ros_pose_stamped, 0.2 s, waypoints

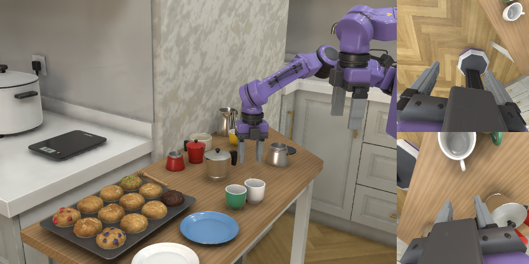R 626 -43 93, 0 0 -100, 100 7 0, 47. L 463 251 322, 0 0 -100, 0 -100 0, 94. Base. Camera 878 1177 619, -7 -94 -34, -100 7 1
right_pose: {position: {x: 0.6263, y: -0.0430, z: 0.0926}, orientation: {x: -0.683, y: -0.731, z: -0.001, w: 0.002}}
right_gripper: {position: 0.0466}
left_pose: {position: {x: 0.4633, y: 0.2508, z: 0.3221}, orientation: {x: -1.000, y: 0.000, z: 0.000, w: 0.000}}
left_gripper: {position: 0.0940}
base: {forward: 0.0000, left: 0.0000, turn_left: 0.000}

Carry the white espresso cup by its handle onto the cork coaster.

right_pose: {position: {x: 0.6319, y: -0.0055, z: 0.0995}, orientation: {x: -0.677, y: -0.736, z: -0.001, w: 0.001}}
left_pose: {position: {x: 0.4633, y: 0.2517, z: 0.3219}, orientation: {x: -1.000, y: 0.000, z: 0.000, w: 0.000}}
base: {forward: 0.0002, left: 0.0000, turn_left: 0.000}
